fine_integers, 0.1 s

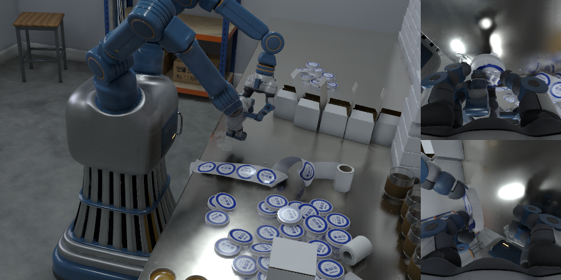R 459 -104 80, 22 70 -68, -22 -64 -74, 62, tips 0 -44 113, 15 41 114, -15 41 114. L 488 -76 118, -10 -29 -95, 95 -31 0, 41, tips 0 26 116, 17 -38 118, -17 -38 118. Camera 639 -1519 803, -17 85 -49, 97 23 6
45897,-10408,8047,-22899,3671,-1413,6216,0,-4351,11280,1518,4142,11414,-1493,4107,11414,48764,-7636,11770,23727,17258,-3768,4119,0,2558,11598,1744,-3814,11790,-1678,-3827,11765

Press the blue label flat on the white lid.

45952,-10437,8162,-22914,3663,-1412,6150,0,-4236,11225,1518,4173,11419,-1495,4176,11454,48742,-7640,11796,23724,17263,-3779,2664,0,974,10726,1548,-2297,11350,-1525,-2508,11422
